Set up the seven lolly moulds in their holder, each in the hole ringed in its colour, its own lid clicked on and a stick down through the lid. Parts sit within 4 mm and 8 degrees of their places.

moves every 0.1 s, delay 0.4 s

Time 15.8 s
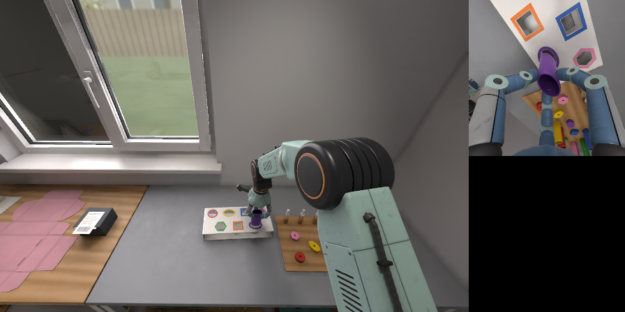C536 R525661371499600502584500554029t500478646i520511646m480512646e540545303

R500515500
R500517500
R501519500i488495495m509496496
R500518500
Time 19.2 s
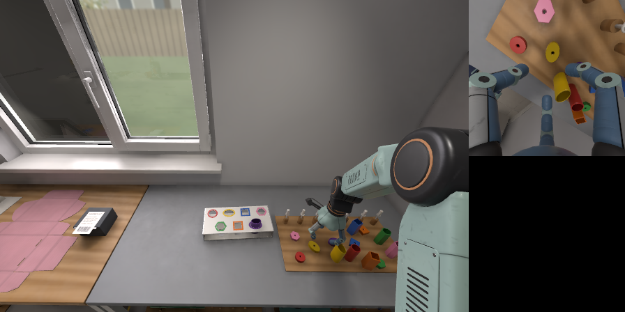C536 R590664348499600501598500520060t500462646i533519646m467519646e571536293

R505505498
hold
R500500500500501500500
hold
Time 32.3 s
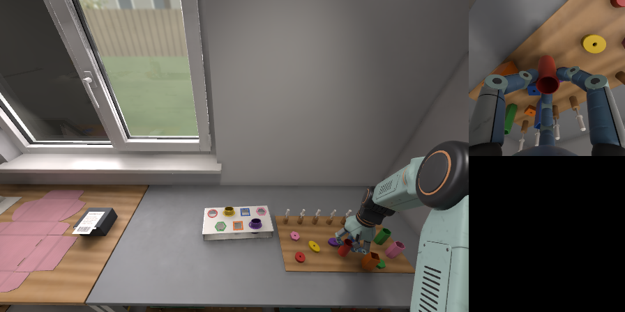C536 R613671344500600500464500593029t500478646i521512646m481511646e584543295

R450486516
R450487516t500505499i493496497m507495497
R451488516t500506498i491495496m508494496
R450489516t500507498m509494496
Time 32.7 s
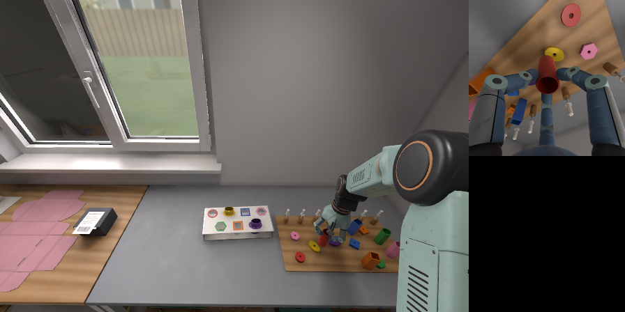C536 R590663351500600500464500593029t500478646i521512646m481511646e573537295

R450489516t500505499i494497498m507496498
R450490516t500506498i494496497m508496497
R450491516i494496498m507496497
R449491516t500505498i495497498
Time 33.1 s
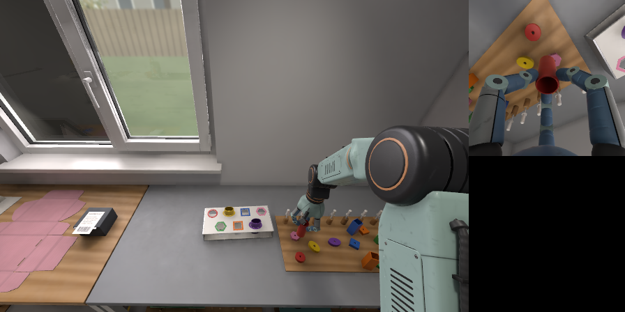C536 R568657358500600500464500593029t500478646i520511646m481510646e562535295

R449491517i494496498
R449493517
R449494516
R449495516t500506498i493496497m508496497
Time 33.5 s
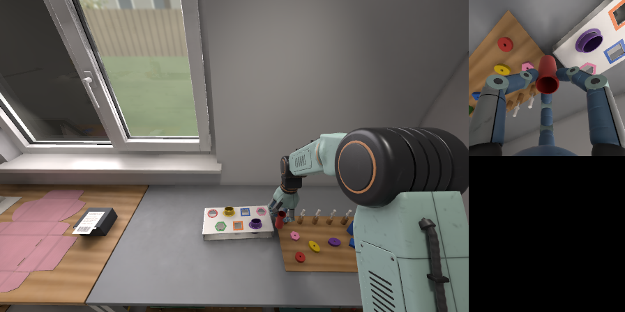C536 R546653365500600500464500593029t500478646i521512646m481510646e552536296

R448496517
R449497517t500506497
R449498516m507496497
R449501516t500505498i494497498m506496497
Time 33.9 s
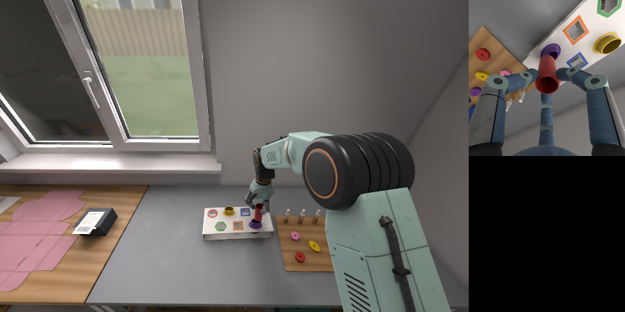C536 R524649372500600500464500593029t500478647i521511646m481510646e542540299

R449504516t500506498i493496497m507495497
R449508517i492495497m509495496
R451512516t500508497i491494496m510494495
R460519513
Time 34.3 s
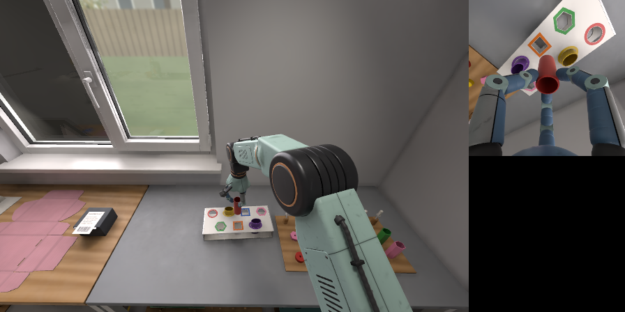C536 R501648379500600500464500593029t500478646i521512646m481510647e531549304

R470523509
R484520505i491495496m509495496
R494514502t500506498i493496497m507496497
R499507501t500505498i494496497m506496497
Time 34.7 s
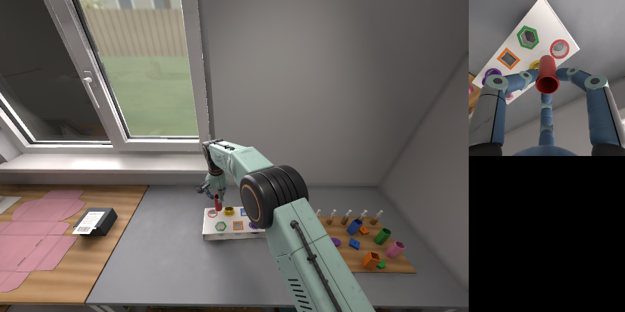C536 R480652385500600500464500593029t500478646i521511646m482510646e519565310

Ri494497498m506496498
hold
hold
R501502500499500501500
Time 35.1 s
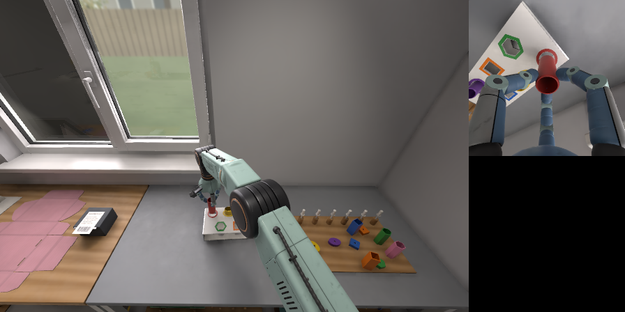C536 R474660387500600500464500593029t500478646i521511646m482510646e513577312

R502505500
R501506501499500501500
R500506500
R500508500
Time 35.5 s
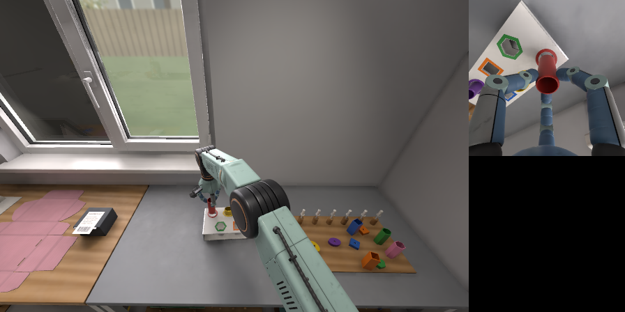C536 R474660387499600500464500593029t500478646i521512646m481510647e513578312

R500510500
R500512500
R500514500
R500518500i495495497
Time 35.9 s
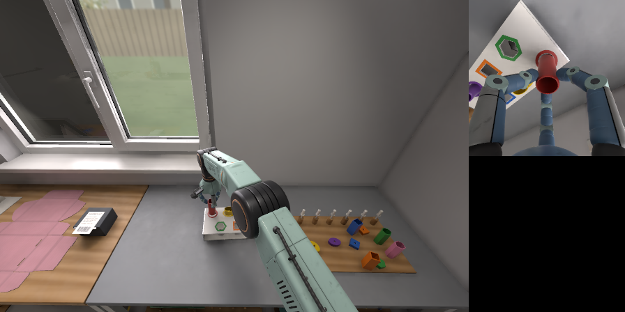C536 R474663387498600499464500593029t500478646i520512646m481510647e514579313

R501520500
R501519500
R500516500
R500512500
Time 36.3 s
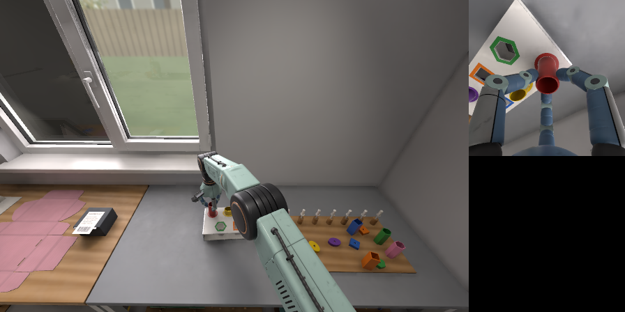C536 R474668388498600499464500593029t500478646i521512646m481510647e514582314

R500508500
R500504500
hold
Rt500507497i493496497m508496496
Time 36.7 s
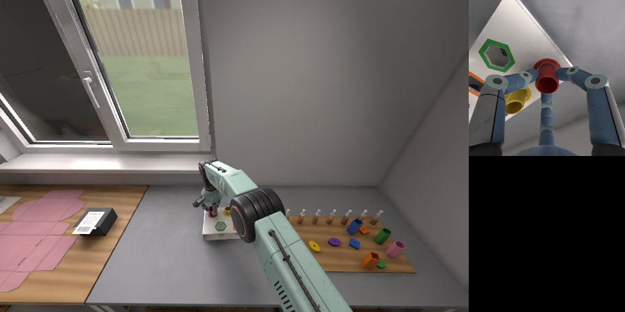C536 R474676387498600499464501593029t500478646i521511646m481510647e513586315

Ri491496497m509495496
Rt500506498i493497498m507496497
R500501500t500502499i498499499m502498499
R500500500t500499500i501500500m499500500
R500499500t500496500i503501500m497501500
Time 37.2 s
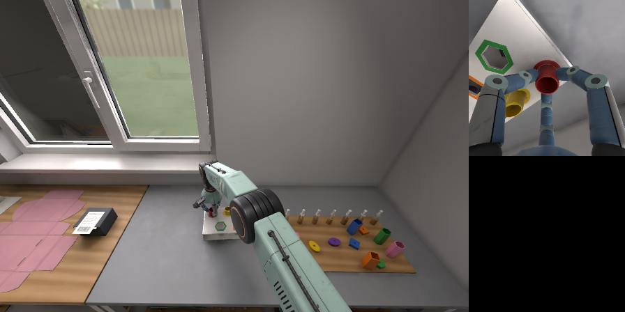C536 R474677388498600499464500593029t500478646i521511646m482510646e513587315

R500496500t500495500i504502500m495502500
R500491500t500489500i509506500m488507500
R501487500t500492500i506505500m491506500
R506483498
R514481495i501501500
R528480491
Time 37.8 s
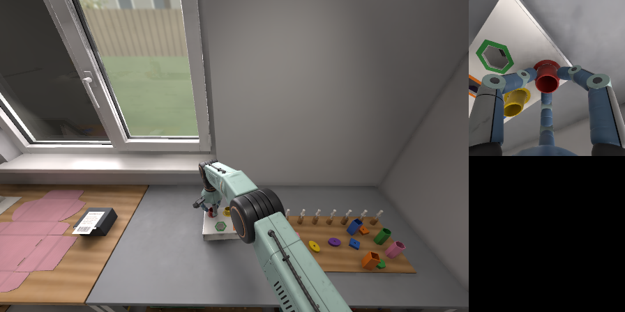C536 R474676388498600499464500593035t500474646i524512646m479511646e513587315

R540483487500499500500
R548486483500498499500
R551489482499497499500
R552492482499497500500
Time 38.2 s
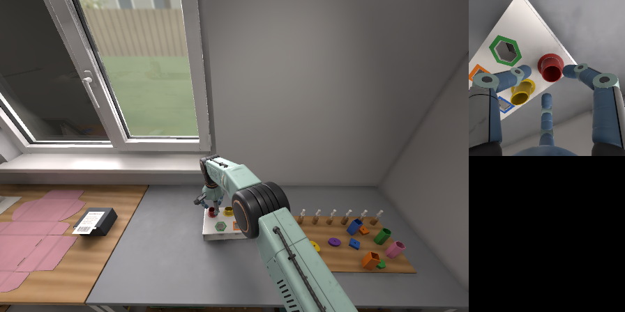C536 R477670387498600499464500593052t500466646i530517646m470517646e515579314

R551494482500497500500
R551495482500496499500
R551496482499496499500
R552497482499497499500
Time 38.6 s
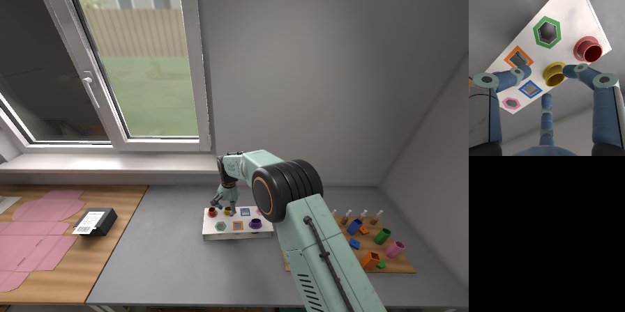C536 R497664380498600499462500592053t500466646i530517646m470517646e526560310

R552498483500497499500
R552498482500496500500
R552499482500496500500
R551499482500497499500
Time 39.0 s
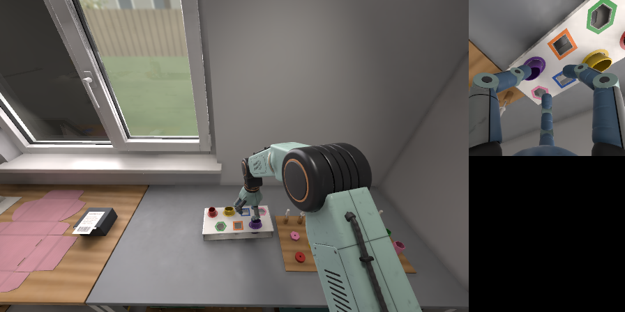C536 R519661372498600499456500590053t500466646i530517646m470517646e538548305

R552500482499497499500
R552500482499497499500
R552501483500497499500
R552501482500496499500
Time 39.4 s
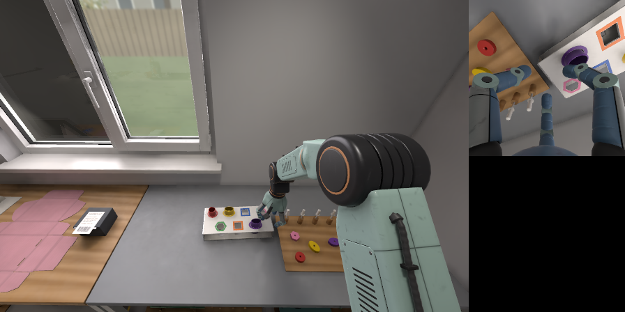C536 R542661365498600500452499588053t500466646i530517646m470517646e549540300

R551501482500496499500
R551502482500497499500
R552503482500497499500
R553503482500496499500
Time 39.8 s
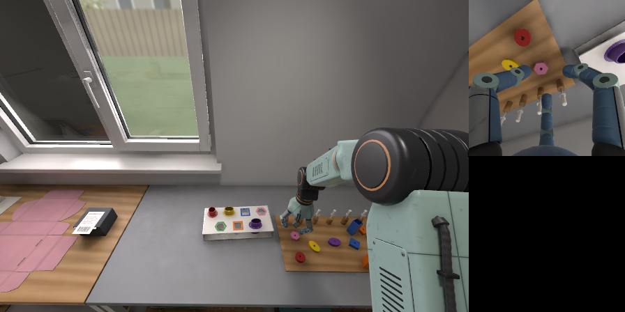C536 R565661357499600500448500585053t500466646i530517646m470517646e559537296

R552503483500496499500
R551504483500497500500
R552504482500497499500
R552505482500497499500
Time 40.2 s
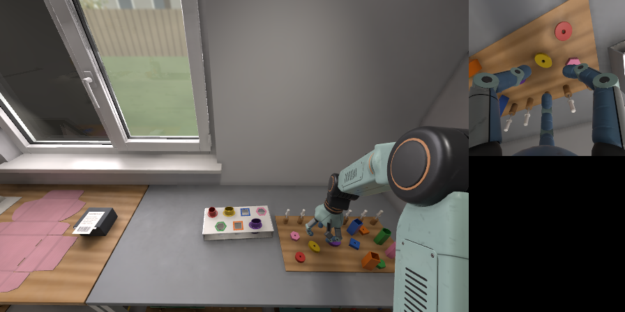C536 R585662350499600500444500583053t500466646i530517646m470517646e570535293

R550507483500498499500
R546508485500499499500
R538508487500499499500
R526507491
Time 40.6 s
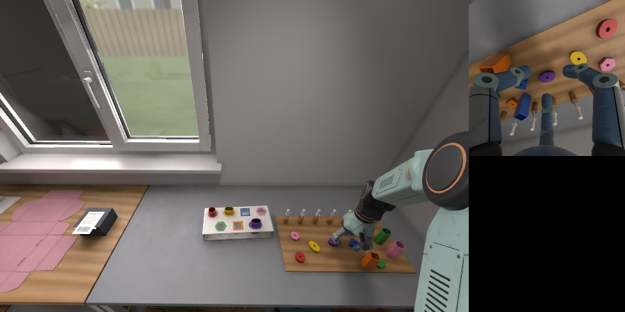C536 R611663341499600500439499579053t500466646i530517646m470517646e581537290

R515507494
R506504498
hold
hold
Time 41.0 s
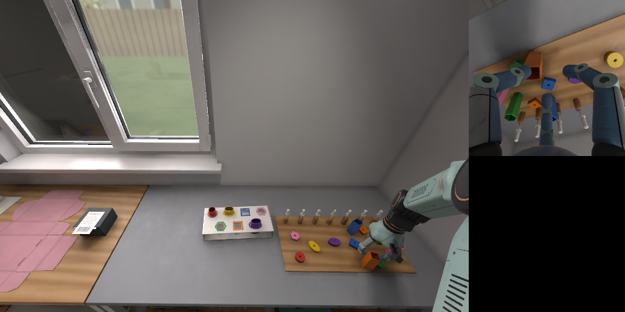C536 R630666334500600500437500577053t500466646i530517646m470517646e592541289

hold
R501505500
R501511500500501500500
R501515500
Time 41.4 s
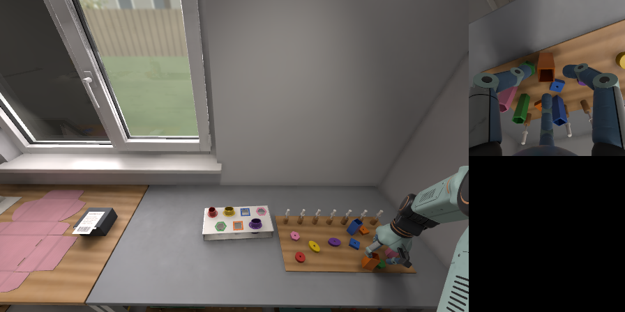C536 R635668333500600500436500577053t500466646i530517646m470517646e595542289

R501516500
R500514500
R500509500500500500500
R500504500
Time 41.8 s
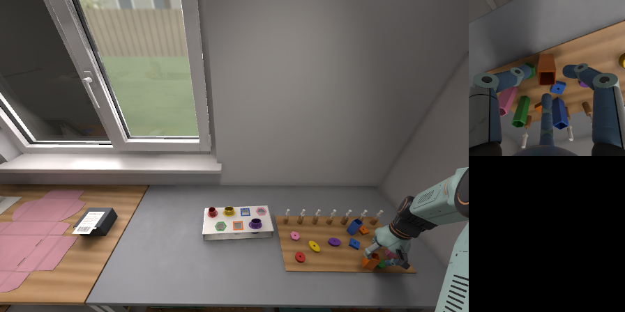C536 R635671333500600500437500578053t500466646i530517646m470517646e596544290

hold
R500500500
hold
Rt500505500i496498500m505497500
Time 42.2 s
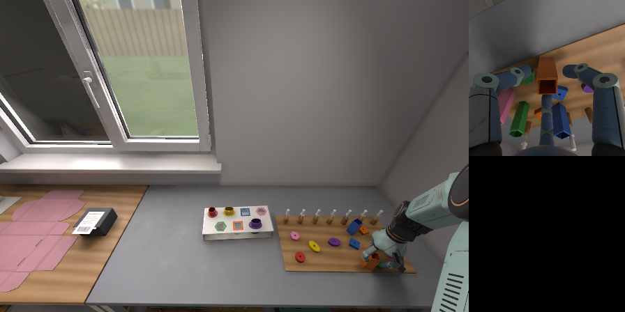C536 R635677333500600500437500578053t500466646i530517646m470517646e597547292

Rt500511500i491495500m510494500
Rt500511500i491495500m510494500
Rt500510501i491495501m509495500
Rt500499501i500500501m504498500
Rt500502498i497498498m503498498
Rt500505497i493495496m507496496
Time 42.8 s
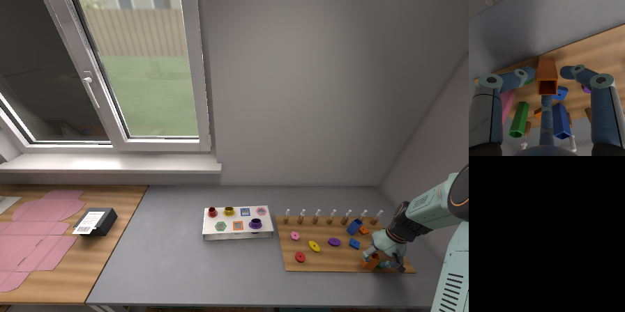C536 R635677333500600500437500578043t500471646i526515646m474515647e598547292

Rt500506497m505497497
hold
hold
R497495501
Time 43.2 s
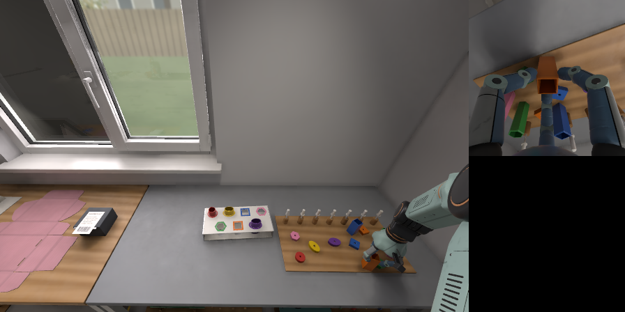C536 R635677333500600500437500578032t500476646i522513646m480511646e598547292

R492490502
R480485505
R469481509500499500500
R459479512500497500500i494495497
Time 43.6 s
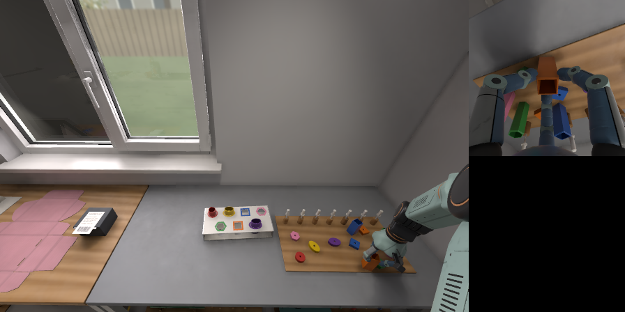C536 R635677333500600500437500578031t500477646i522513646m481511646e598548292

R452479514500496500500t500506498i494494497m505497498
R450481514499495501500i493494497
R450482514499494501500t500507497i492493496m507496497
R449484515500495501500
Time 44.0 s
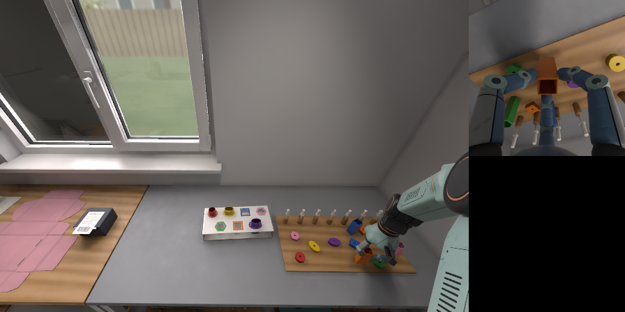C536 R625669336500600500436500577031t500477646i522513646m481511646e591542291

R449485515500495501500
R449486515500494501500
R448486515500494501500
R448487515500495501500
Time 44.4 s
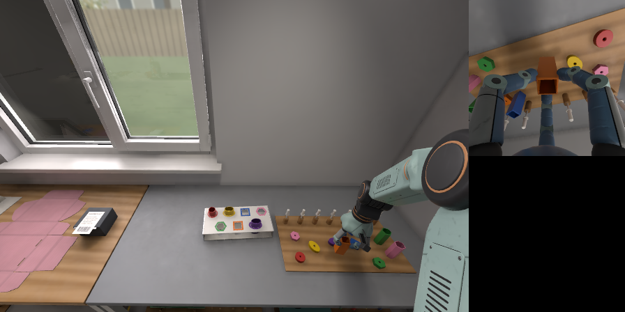C536 R603661342500600500430501572031t500477646i522512646m481511646e578535290

R448489515500495501500
R447490515500495501500
R448490515500495500500
R447491516500494500500
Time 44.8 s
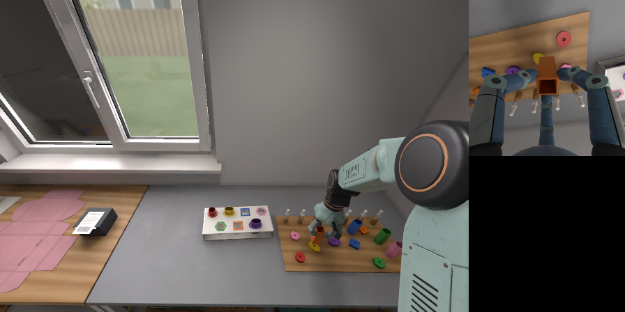C536 R580655349500600500425500566031t500477646i522512646m481511646e567531289

R447493515500494501500
R448495515500495501500
R447496515500495501500
R447498516500495501500
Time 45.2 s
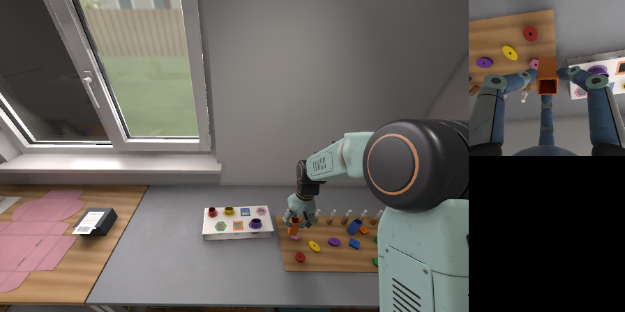C536 R557650355501600500420501560031t500477646i522512646m481511646e556531290

R447501515500495501500i492492496m505496498
R447506515501495501500
R450511515501495501500
R458518512
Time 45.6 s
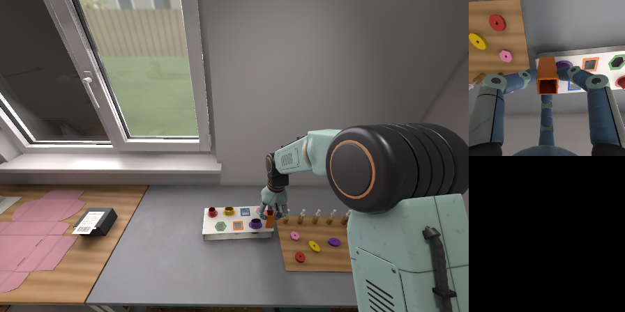C536 R533648362500600499415501553031t500477646i522512646m481511646e546533293

R469523509500498501500
R483522505
R494516502
R499508500
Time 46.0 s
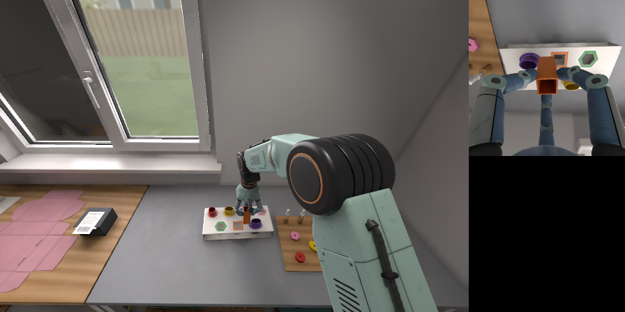C536 R511651368500600500412500547031t500476646i522512646m481510646e536541298

hold
R500500500
hold
hold
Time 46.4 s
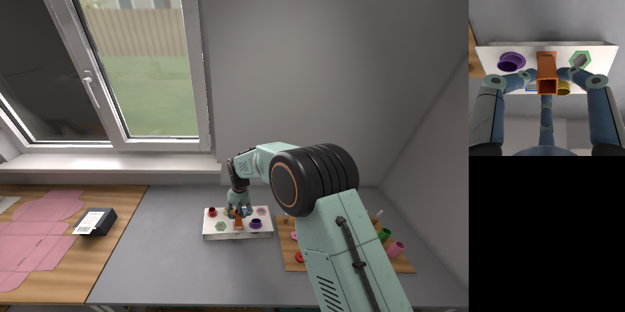C536 R505660370500600499411500546031t500476646i522512646m481510646e530548303

R500501501500501500500t501508497m504497498
R501502503
R501504503500502500500
R501505502
R500506501
R500506501
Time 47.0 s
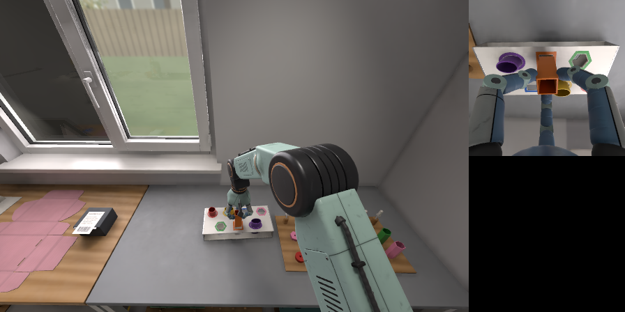C536 R505660370499600500411500547031t500477646i522512646m481510646e530548303

R500508500
R500509500
R500512500i491492495m503497499
R500515500
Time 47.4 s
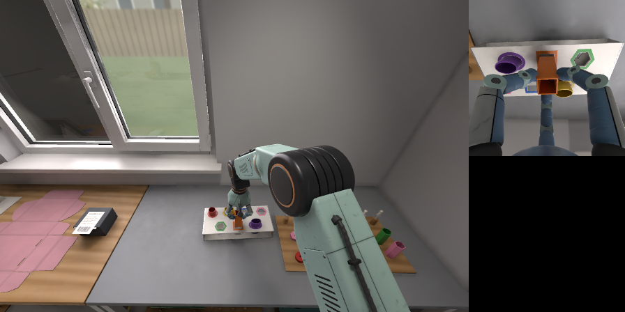C536 R505662371499600499412500548031t500477646i522512646m481510646e530550305

R500518500
R500519500
R500518500
R500516500
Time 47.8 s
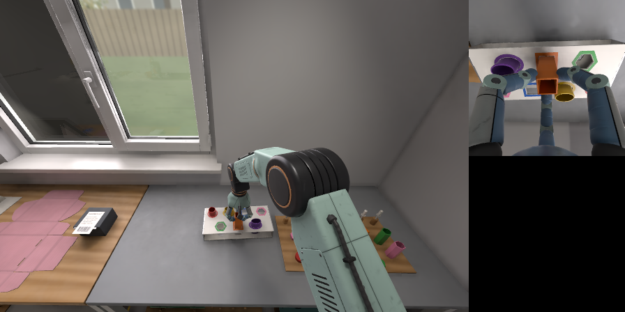C536 R505666371499600499412500548031t500477646i522512646m481510646e530552306

R500512500
R501508500
hold
R500502500
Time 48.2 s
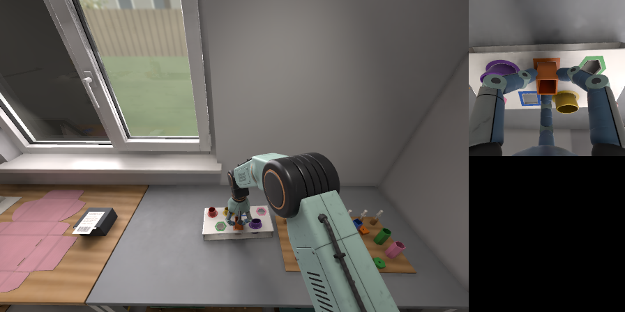C536 R505674371499600499412500548031t500476646i521512645m480510646e529557309

Ri493492496m504498498
hold
Rt500506498i494494497m503499499
R500501501t500502499i498498499m500499500
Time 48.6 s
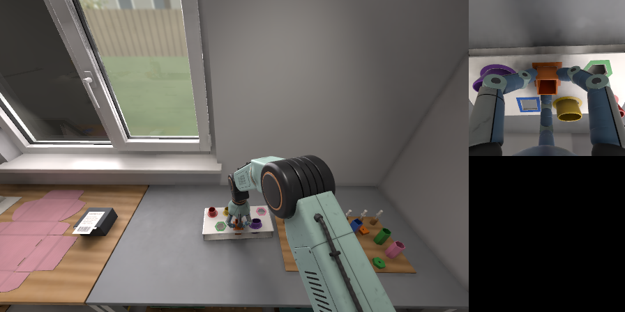C536 R505677371499600500412500548031t500477646i521512645m481510646e528559310

R500500501t500499500i500501500m498500500
R500498500t500497500i502502500m497501500
R500496500t500495500i504502500m495503500
R500492500t500490501i508505501m491506501
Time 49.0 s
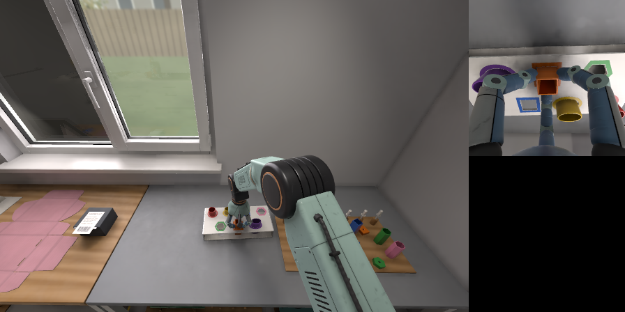C536 R505678371499600500412500548031t500477646i522512645m481510646e528559310

R501488500t500493501i505503501
R505483500
R512479500499501500500t500499500i501501500m497502500
R526479500499502500500t500499500
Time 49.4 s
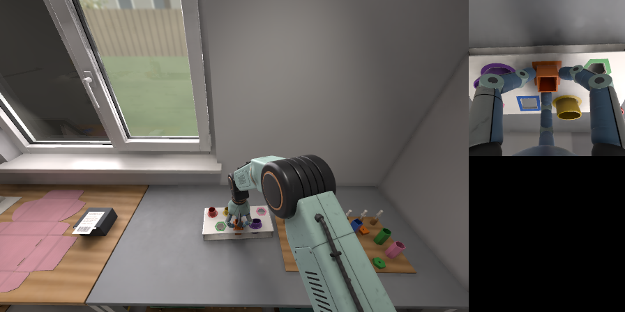C536 R505676371499600500412500548039t500472646i525514646m477512646e528558309

R538481500500504500500
R546484500500506499500
R550488500500508499500
R551491500500508500500
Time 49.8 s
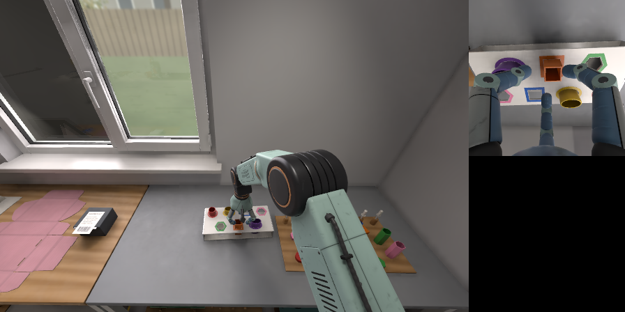C536 R509669371499600499413500549052t500466647i529517646m471517646e531554307

R551492500500509500500
R551494500499509499500
R552496500499509499500
R552497500500509499500
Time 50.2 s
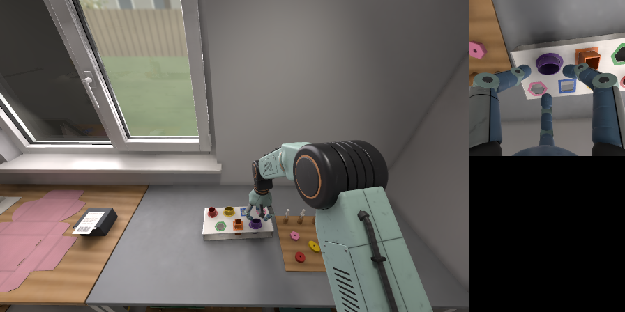C536 R529662371499600500418500557053t500466647i530517646m470517646e541547305

R553497499500509499500
R553498499500509500500
R551499500500509500500
R551500500500509499500
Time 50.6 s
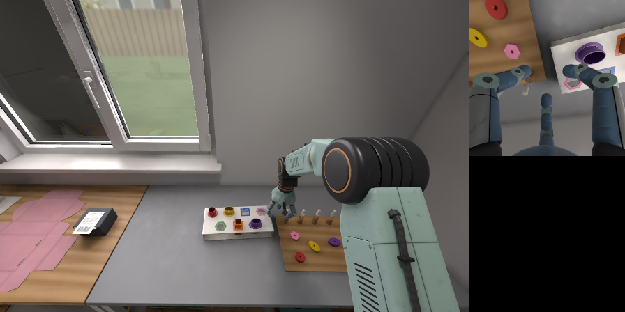C536 R552660371499600499426500568053t500466647i530517646m470517646e552544304

R551500500500509499500
R553501500500509499500
R553502500500509499500
R552503500500509499500
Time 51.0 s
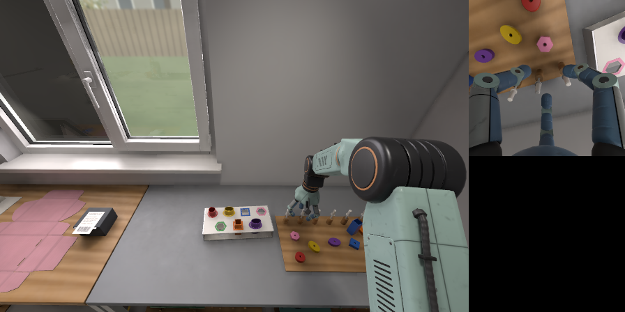C536 R574659371499600499436500577053t500466647i530517646m470517646e563544303

R552503500501509499500
R552505500501509500500
R552506500500509500500
R552507500500508499500
